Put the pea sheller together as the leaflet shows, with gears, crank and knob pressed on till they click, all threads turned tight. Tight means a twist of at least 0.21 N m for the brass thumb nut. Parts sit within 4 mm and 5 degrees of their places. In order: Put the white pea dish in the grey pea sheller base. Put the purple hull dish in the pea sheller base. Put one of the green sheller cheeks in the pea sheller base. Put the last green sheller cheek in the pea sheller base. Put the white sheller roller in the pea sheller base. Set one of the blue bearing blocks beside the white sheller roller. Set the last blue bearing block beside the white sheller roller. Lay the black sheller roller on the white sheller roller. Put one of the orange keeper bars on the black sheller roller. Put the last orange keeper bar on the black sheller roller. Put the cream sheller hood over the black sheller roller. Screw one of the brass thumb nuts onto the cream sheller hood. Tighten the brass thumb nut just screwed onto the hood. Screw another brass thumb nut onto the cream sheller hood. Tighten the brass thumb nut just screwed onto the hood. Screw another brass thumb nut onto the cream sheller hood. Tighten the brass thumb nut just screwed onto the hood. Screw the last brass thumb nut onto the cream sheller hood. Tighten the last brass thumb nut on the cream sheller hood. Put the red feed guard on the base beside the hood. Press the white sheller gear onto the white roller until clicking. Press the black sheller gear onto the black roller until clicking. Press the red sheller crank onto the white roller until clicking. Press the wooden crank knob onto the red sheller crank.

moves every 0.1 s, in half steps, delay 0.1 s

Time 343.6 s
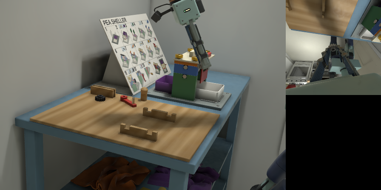C518 R549550499541590490495513599031e597448516

R520476606464476529500
R520490609464476532500
R520496609466474534500
R521496610468474534500
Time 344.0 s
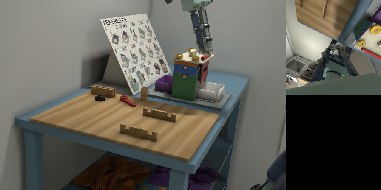C518 R553546522522593470472536589031e613442524

R521496610470474535500
R520496606472476538500
R520496609472476541500
R521496610474476543500
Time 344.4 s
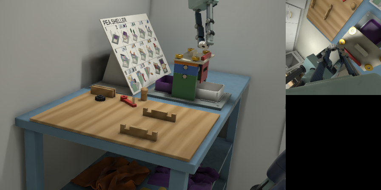C518 R557545543506589454449542575031e616442530

R521496607475476544500
R521496610476478545500
R521496607478480544500
R520498609479482546500
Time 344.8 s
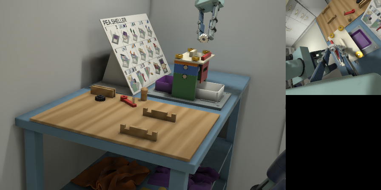C518 R561544567487577437425534557031e617448547

R520498606482484549500
R520504603483484547500
R518526592485488543500
R513554574487492536500
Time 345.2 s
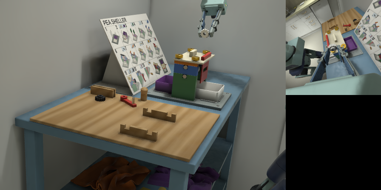C518 R566546593470557424410509542031e621467576

R508582544493494522500
R502602523498496513500
R498604507
R500592500500500500500e486548523
